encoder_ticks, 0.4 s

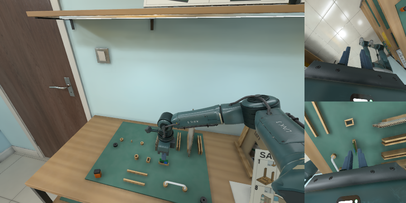R joints 82 47 -108 91 -96 66 -7, 474 -261 75, 0 0 -100, 80 -60 0, 16. L joints 142 82 -115 125 111 -108 44, 308 350 376, 0 0 -100, 0 -100 0, 31. Torso joints 448. Base. Head -24 30. Camera 112 -37 621, 79 -35 -50, -41 -91 0
2982,2587,817,3087,950,2804,1971,16,3662,2987,744,3470,3310,816,2553,31,448,0,0,2048,1775,2390

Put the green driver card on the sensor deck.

2970,2582,810,3084,930,2792,1988,12,3662,2986,744,3470,3310,816,2553,31,448,0,0,2048,1776,2391
